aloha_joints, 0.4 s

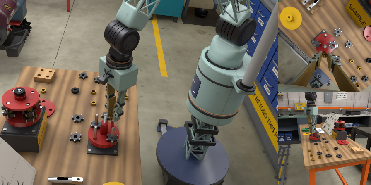R joints -37 35 114 0 31 -2, 577 418 126, 0 -1 -100, 64 -77 0, 24. Torso joints 164. Camera 615 1255 924, -11 -77 -63, -99 4 13
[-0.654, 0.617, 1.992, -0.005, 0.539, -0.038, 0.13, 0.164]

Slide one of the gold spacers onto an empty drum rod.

[-0.654, 0.665, 2.011, -0.007, 0.467, -0.036, 0.00, 0.164]
